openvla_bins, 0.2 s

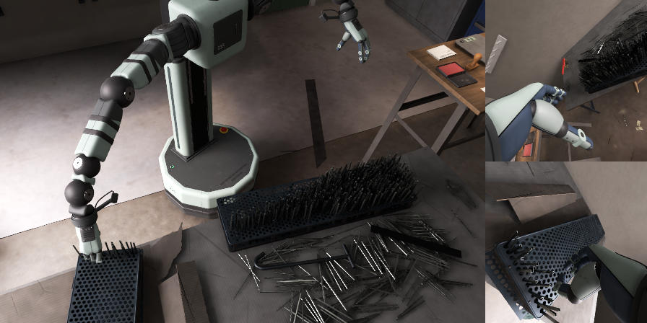R -413 257 1088, -18 57 80, 31 81 -50, 4, tips 15 27 91, 15 52 91, 6 37 63, -8 34 56. L 373 -372 1321, -4 64 76, -73 -54 42, 81, tips 13 10 103, 18 -89 104, 3 -89 105, -11 -90 102. Base. Camera 1161, 4 -65 -76

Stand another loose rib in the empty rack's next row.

130 130 132 128 128 128 15 128 128 128 128 128 128 128 128 128 128 128 128 128 128 128 128 128 128 255 128 128 128 128 128 128 128 128 128 128 128 128 128 128 128
